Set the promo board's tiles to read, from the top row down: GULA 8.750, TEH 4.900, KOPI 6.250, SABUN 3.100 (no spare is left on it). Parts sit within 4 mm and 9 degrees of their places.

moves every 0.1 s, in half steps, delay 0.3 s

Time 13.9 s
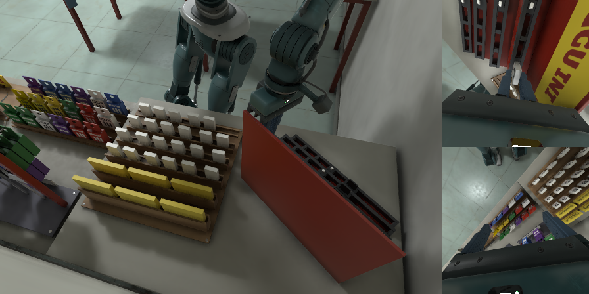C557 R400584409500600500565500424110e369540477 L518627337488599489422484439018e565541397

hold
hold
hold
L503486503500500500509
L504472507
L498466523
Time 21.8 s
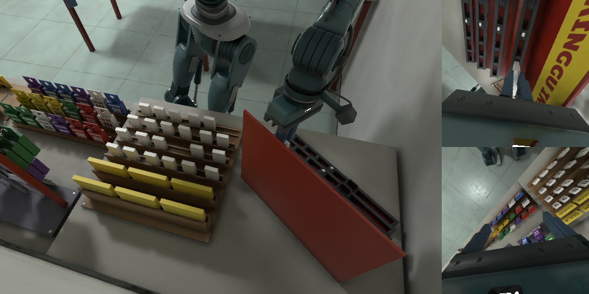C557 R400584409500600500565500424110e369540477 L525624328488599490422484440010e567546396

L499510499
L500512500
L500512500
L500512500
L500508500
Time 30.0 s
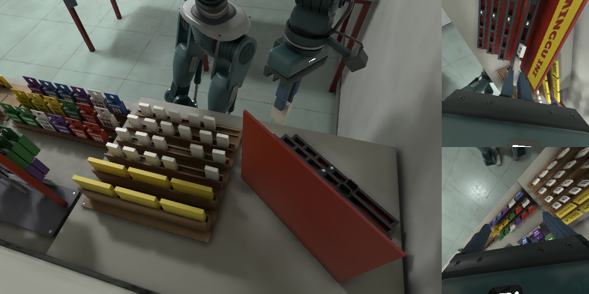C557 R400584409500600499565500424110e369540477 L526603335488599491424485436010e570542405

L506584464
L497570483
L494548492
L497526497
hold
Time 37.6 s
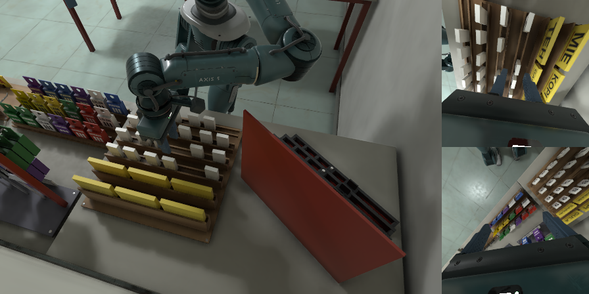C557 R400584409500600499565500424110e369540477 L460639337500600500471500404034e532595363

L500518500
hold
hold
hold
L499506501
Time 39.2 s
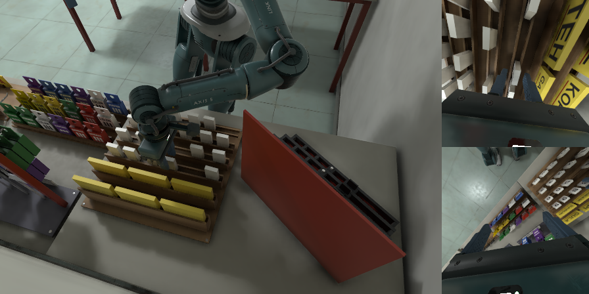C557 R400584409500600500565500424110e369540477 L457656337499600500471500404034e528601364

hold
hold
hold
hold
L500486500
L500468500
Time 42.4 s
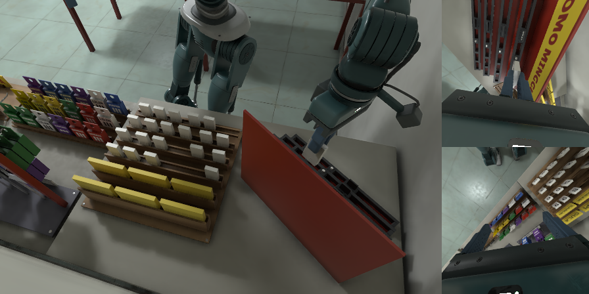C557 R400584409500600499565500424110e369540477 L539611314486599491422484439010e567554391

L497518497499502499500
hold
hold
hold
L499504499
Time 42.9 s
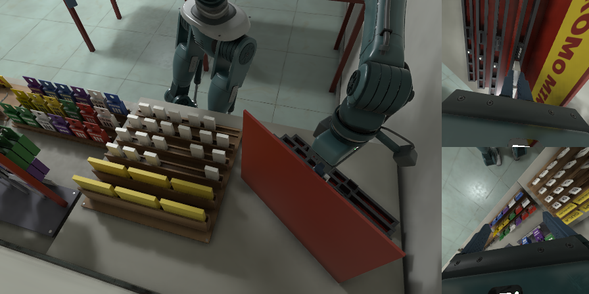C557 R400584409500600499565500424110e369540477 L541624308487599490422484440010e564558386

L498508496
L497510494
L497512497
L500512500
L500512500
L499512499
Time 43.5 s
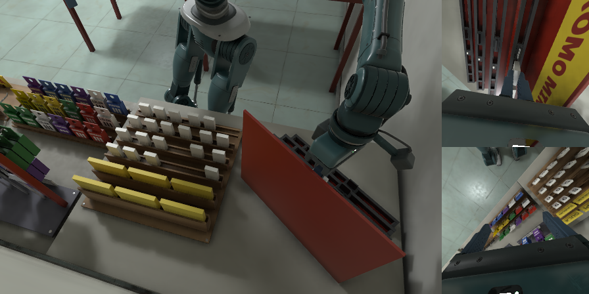C557 R400584409500600500565500424110e369540477 L541625308487599490421484440010e564559385

L499514499
L499512499
L499508499500500500500
L499506499500500500510
L499506499500502500508
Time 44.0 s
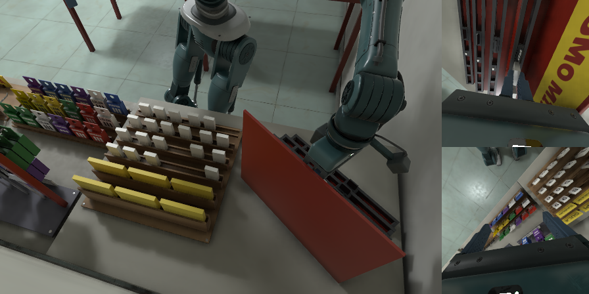C557 R400584409500600499565500424110e369540477 L541628308487599490422484440010e564559385

L501502499500500500500
L500498500
hold
hold
hold
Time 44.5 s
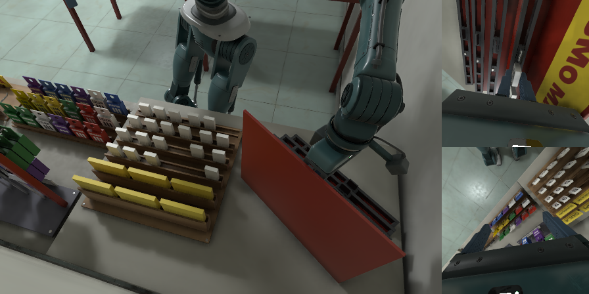C557 R400584409500600500565500424110e369541477 L541629307487599490422483439018e564559385

hold
L496500496495500506500
L491498492491500513500
hold
L499500499497500503500
hold
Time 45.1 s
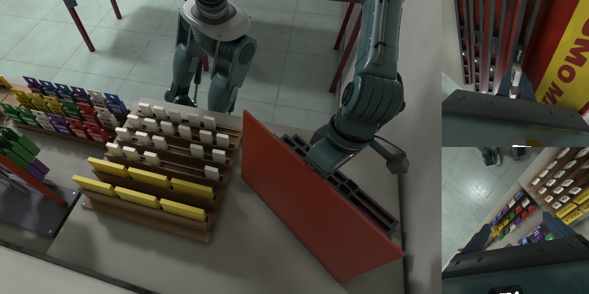C557 R400584409500600500565500424110e369540477 L540628307484598488423480440018e564559385

hold
hold
L500496500500500500509
L501486501
L504472507
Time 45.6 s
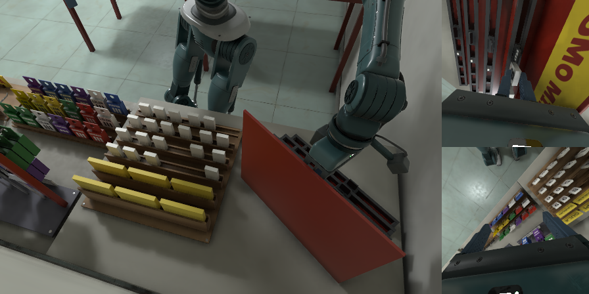C557 R400584409500600500565500424110e369540477 L539628306481597485423476440018e565559386

L502454521
L496444540500500500507
L478456567500498500500
L463478589503494500500
L454502599506488497500
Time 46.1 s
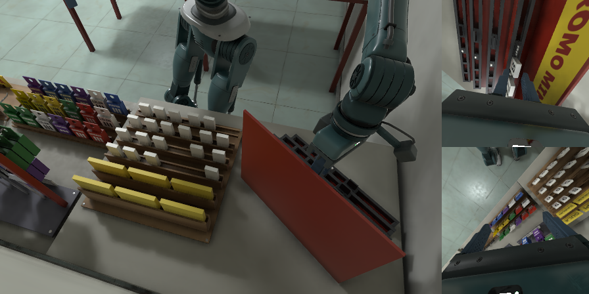C557 R400584409500600500565500424110e369540477 L540621309481597485423476440031e566557389

L448516599508482497500
L445524599510476495500
L445528597510472495500
L441530592511468494500
L435530587512466493500
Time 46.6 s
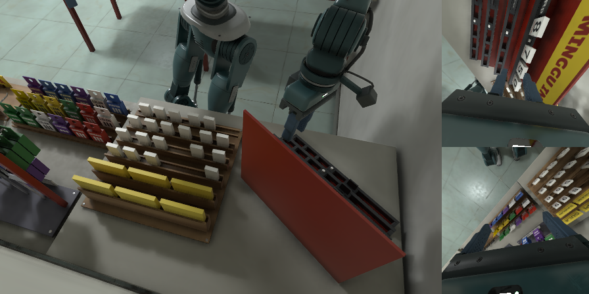C557 R400584409500600500565500424110e369540477 L529619333485598487429480432034e571548404

L428530583512466493500
L422532577511468494500
L416532569511470494500
L411534562511472494500
L411542557508476494500
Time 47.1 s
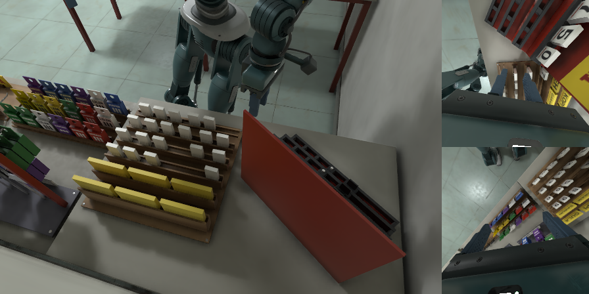C557 R400584409500600500565500424110e369540477 L512627356495600493451492413034e568541404

L414552551506480497500
L424566543
L439578536503494500500
L458582527
L475578515
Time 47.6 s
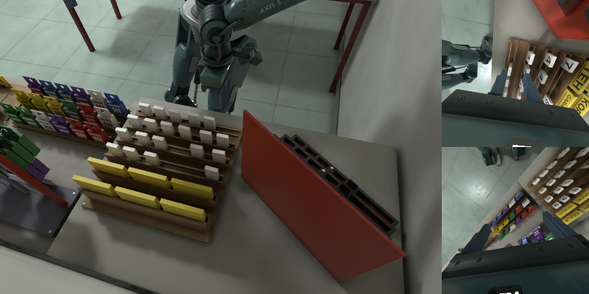C557 R400584409500600500565500424110e369540477 L490638372500600500470500405034e560552382

L489558506
L497536503
L500516500
hold
hold
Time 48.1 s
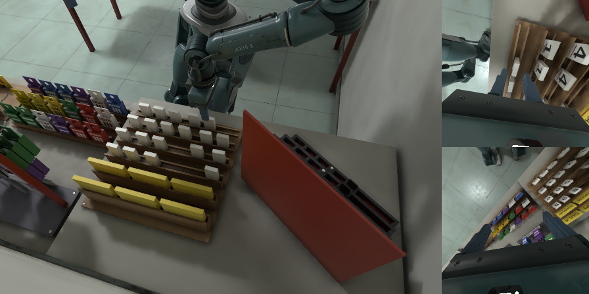C557 R400584409500600500565500424110e369540477 L481657376500600501472501404034e551574370

hold
L501506501
L504516501
L504526501
L501528501
L501524501
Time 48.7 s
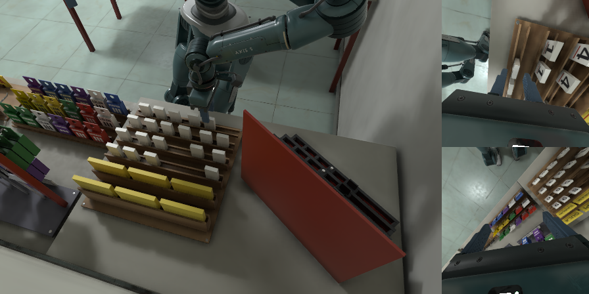C557 R400584409500600500565500424110e369540477 L482659377500600501472501404034e551575370

L501514501
L500506500
hold
hold
L500500500500500500466
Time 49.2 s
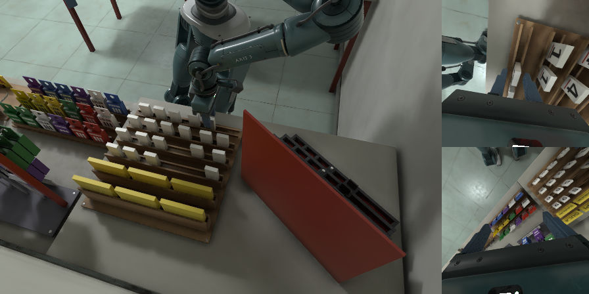C557 R400584409500600500565500424110e369540477 L482664377500600501472501404034e550578370

hold
hold
hold
hold
hold
hold
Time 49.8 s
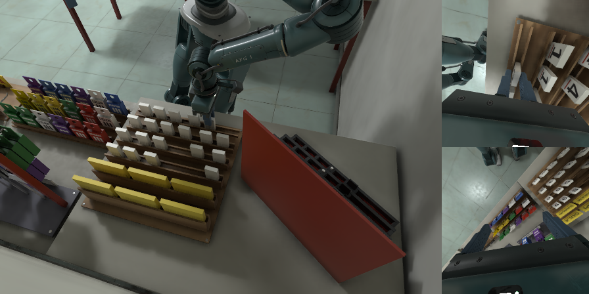C557 R400584409500600500565500424110e369540477 L482665377500600501472501404014e550578370

hold
L500486500
L503470497
L519450485500502500500
L542436470500506500500
L558434459500516500500
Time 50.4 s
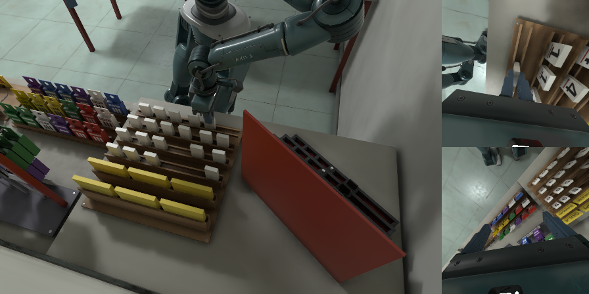C557 R400584409500600500565500424110e369540477 L482663377500600501472501404010e550577370

L565440451500528500500e539402555
L565448451500534500500
L561456456500538500500
L557460460500538500500
L554462460500538500500
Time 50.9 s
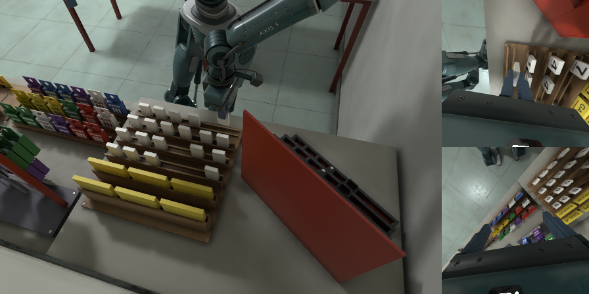C557 R400584409500600500565500424110e369540477 L495647367500600500458500409010e557556378

L559460457500540500500
L566458453500538500500
L575460447500532500500
L576468445500522500500
L568492451500512500500
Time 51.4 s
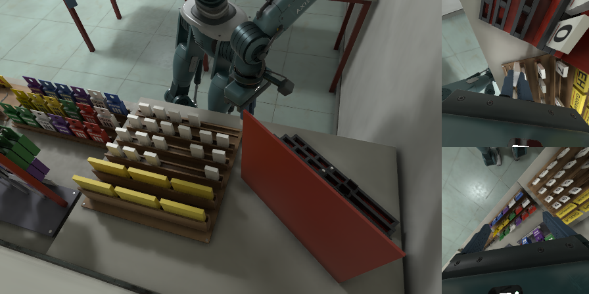C557 R400584409500600500565500424110e369541477 L510636356500600500430500429010e562542391

L551514463
L528526479
L510526493
L501518501
hold
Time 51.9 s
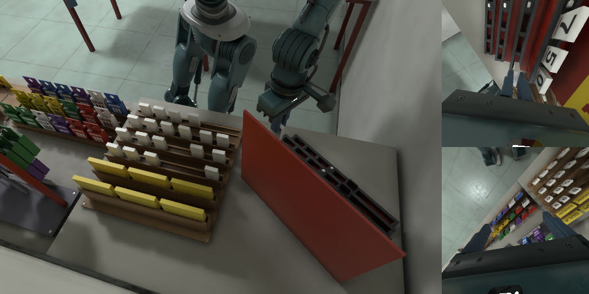C557 R400584409500600500565500424110e369541477 L527633344500600501421500439010e565540397

L500500500
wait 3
L500502500
L500504497
L501508496
L501510496
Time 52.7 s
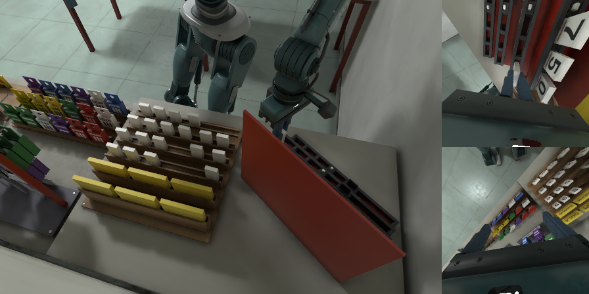C557 R400584409500600500565500424110e369540477 L527636344500600501421500439010e564541395

L500512500
L500512500
L500512500
L500512500
L500510500
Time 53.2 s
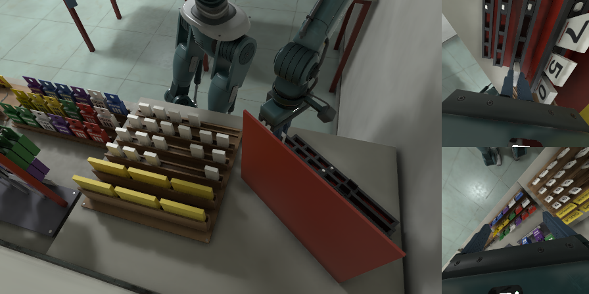C557 R400584409500600500565500424110e369540477 L528639343500600500421500439010e564542394

hold
L500506500500500500517
L501502499
hold
hold
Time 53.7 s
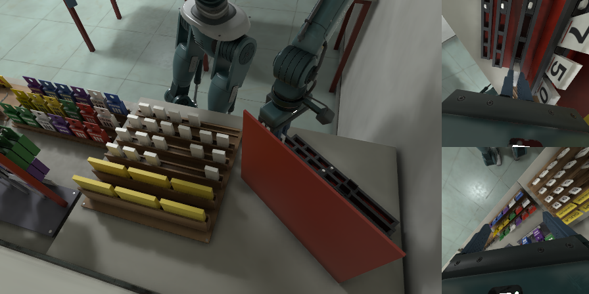C557 R400584409500600499565500424110e369540477 L528640343500600500421500439010e564543393

hold
L500498500
hold
L499494501
L500482500
L496468504
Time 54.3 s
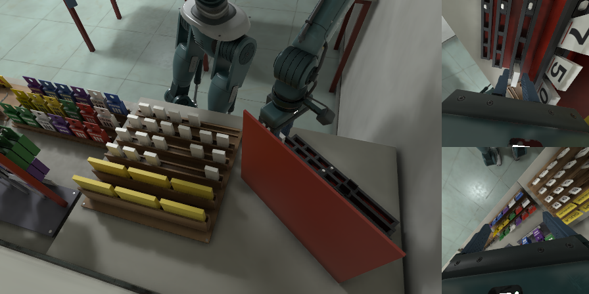C557 R400584409500600500565500424110e369540477 L528640343500600500421500439027e564543393

L488458513
L475466529500498500500
L458492548500492500500
L441518560500484500507
L428532559500474500500
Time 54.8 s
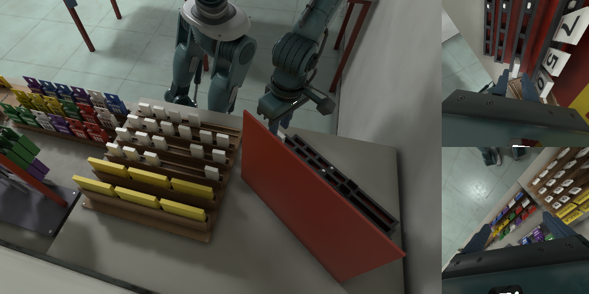C557 R400584409500600500565500424110e369540477 L526633345500600500421500439027e564540396

L425534553500468500500
L426532546501464501500
L429530540501462501500
L430530539500462500500
L428532539500462500500
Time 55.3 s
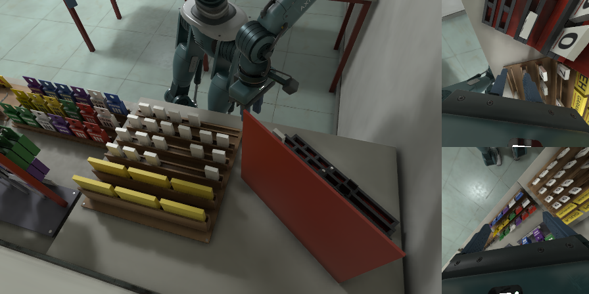C557 R400584409500600500565500424110e369540477 L509639360500600500435500424034e562540393

L421534541500462500500
L415536544500468500500
L411538545500478500500
L415538544500486500500
L426538538
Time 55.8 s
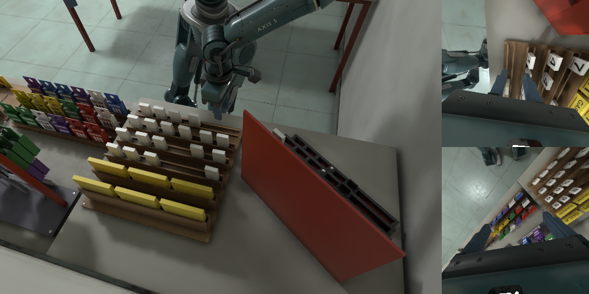C557 R400584409500600499565500424110e369540477 L490647370500600500464500407034e557555378

L444532530
L468526517
L485518508
hold
hold
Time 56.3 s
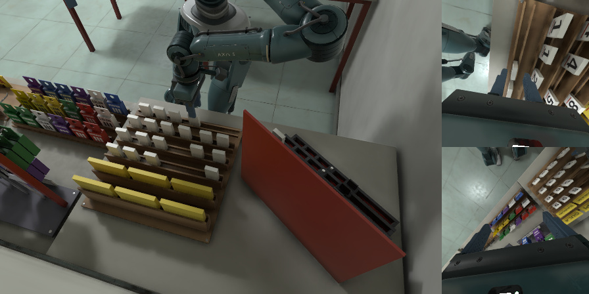C557 R400584409500600500565500424110e369540477 L471656380500600500472500404034e545586367

hold
L499508501
L497516503
L497524503
L499528501
L499524501
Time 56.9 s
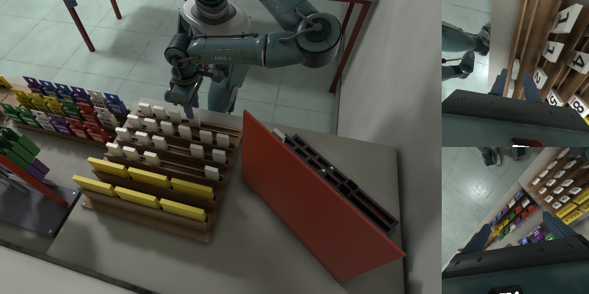C557 R400584409500600500565500424110e369540477 L470658380500600500472500404034e543590367

L501516501
L500508500
hold
hold
L500500500500500500466
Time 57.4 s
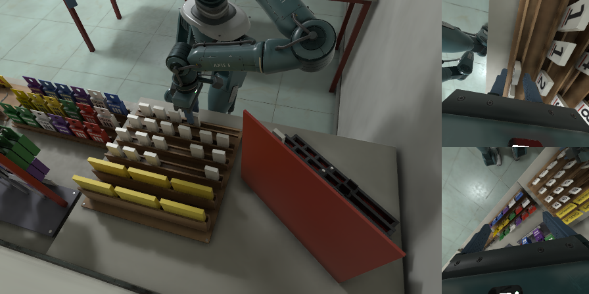C557 R400584409500600500565500424110e369540477 L469664381500600500472500404034e542593367

hold
hold
hold
hold
hold
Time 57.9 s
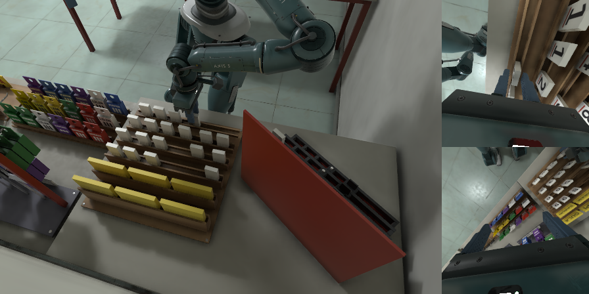C557 R400584409500600500565500424110e369540477 L469665381500600500472500404021e541594367

hold
hold
L500486503
L504470501
L521452492
L543440477
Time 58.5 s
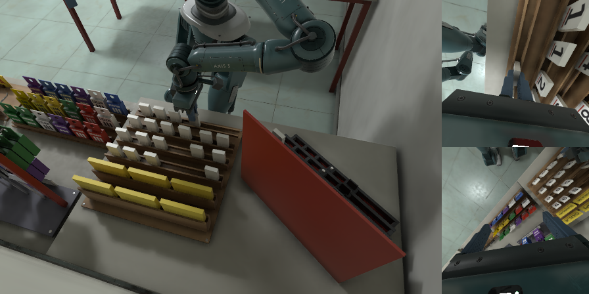C557 R400584409500600500565500424110e369540477 L469665380500600499472499404010e542594367

L561436467500504500500
L575438461500508500500
L582440459500514500500e553356555
L584442458500520500500e545370569
L585444456500526500500
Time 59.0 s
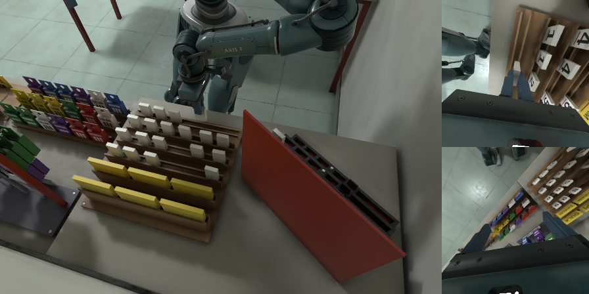C557 R400584409500600500565500424110e369541477 L477652377500600500471500404010e549577369

L585444456500530500500
L583444455500534500500
L583446452500536500500
L580448449500536500500
L579446445500534500500
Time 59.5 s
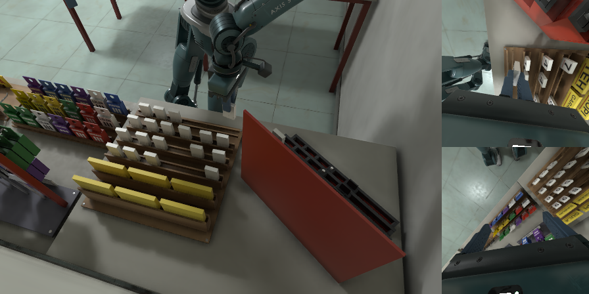C557 R400584409500600500565500424110e369541477 L499637366500600500453500412010e560544387

L575446441501532499500
L569448436500528497500
L562464432499520499500
L554484433500514500500
L544524445500508500500
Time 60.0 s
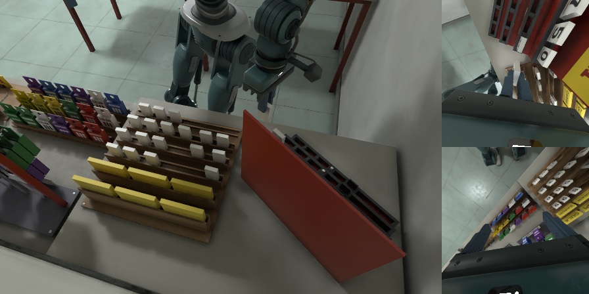C557 R400584409500600499565500424110e369541477 L520623352499600500429500430010e565536403

L533558459499504499500
L520576475
L510574490
L503556497
L500534500
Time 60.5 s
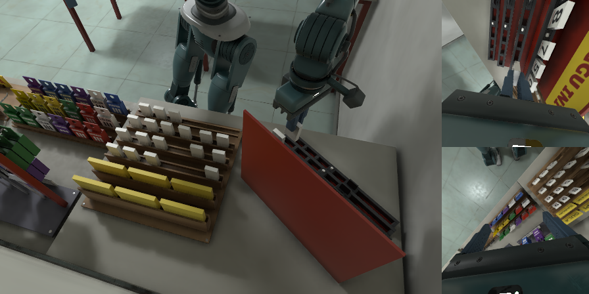C557 R400584409500600499565500424110e369541477 L533623337499600500421500439010e566541398

L500514500
L500504500
hold
hold
L500502500
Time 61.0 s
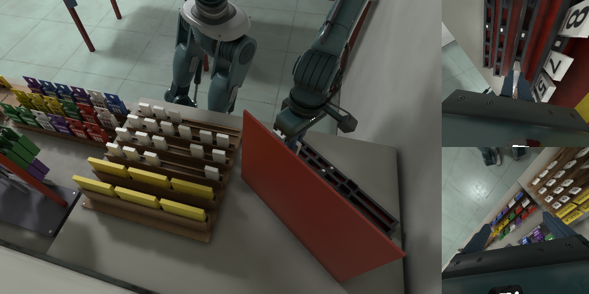C557 R400584409500600499565500424110e369541477 L534636335500600500421500439010e565545394

L497506500
L497510500
L499512499
L500512500
L500512500
L500512500
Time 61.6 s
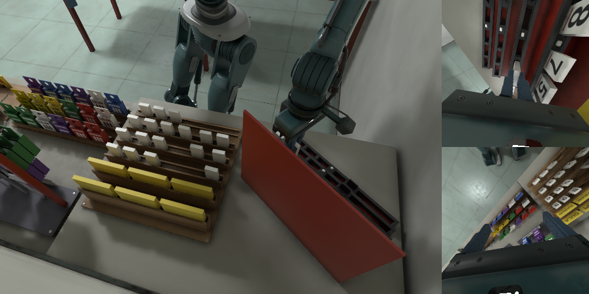C557 R400584409500600500565500424110e369541477 L534638335500600500421500439010e565546393

L500512500
L500510500
hold
L500504500500500500517
hold
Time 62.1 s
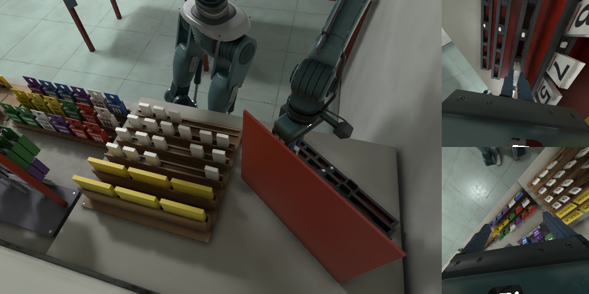C557 R400584409500600499565500424110e369541477 L534640335500600500421500439010e565547392

L501502499
hold
L500496500
hold
hold
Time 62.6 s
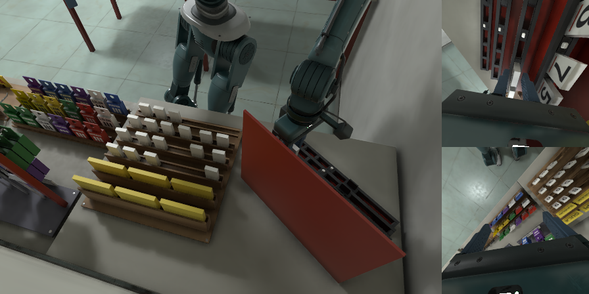C557 R400584409500600500565500424110e369541477 L534641335500600500421500439027e565547391

hold
L500488500
L497474503
L489462517
L479460540
L467468565
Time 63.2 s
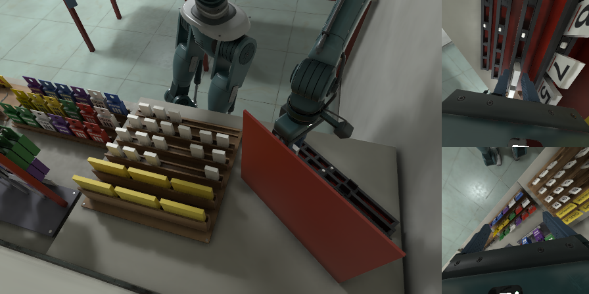C557 R400584409500600500565500424110e369541477 L534640335500600500421500439027e565546392

L456480582500498500507
L437486576501494501500
L421490558501490501500
L408492534503484500500
L397494513501482499500
